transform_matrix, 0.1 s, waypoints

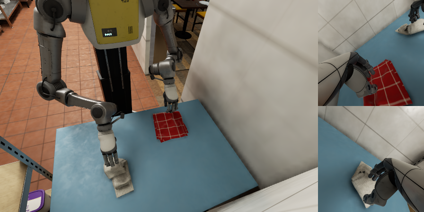R 536 -204 909, 13 -3 -99, 97 -21 14, 50, tips 13 18 134, 25 84 135, 7 84 135, -11 84 131. L 418 160 973, 0 0 -100, -99 14 0, 28, tips 15 -28 134, 25 -73 136, 7 -73 135, -11 -73 132. Base. Camera 872 -219 1642, -54 38 -75, 48 87 10
right matrix: 0.212 0.968 0.135 0.536 0.977 -0.210 -0.026 -0.204 0.003 0.137 -0.991 0.909; gripper: 0.050; thumb: 0.013 0.018 0.134; index: 0.025 0.084 0.135; middle: 0.007 0.084 0.135; ring: -0.011 0.084 0.131
left matrix: -0.138 -0.990 0.001 0.418 -0.990 0.138 -0.001 0.160 0.001 -0.001 -1.000 0.973; gripper: 0.028; thumb: 0.015 -0.028 0.134; index: 0.025 -0.073 0.136; middle: 0.007 -0.073 0.135; ring: -0.011 -0.073 0.132
base: 0.000 0.000 0.000

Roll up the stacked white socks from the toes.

right matrix: 0.215 0.968 0.128 0.549 0.977 -0.213 -0.031 -0.204 -0.003 0.132 -0.991 0.867; gripper: 0.049; middle: 0.007 0.083 0.136; ring: -0.011 0.085 0.132
left matrix: -0.142 -0.990 0.001 0.418 -0.990 0.142 -0.003 0.160 0.003 -0.002 -1.000 0.972; gripper: 0.029
base: 0.000 -0.001 0.000
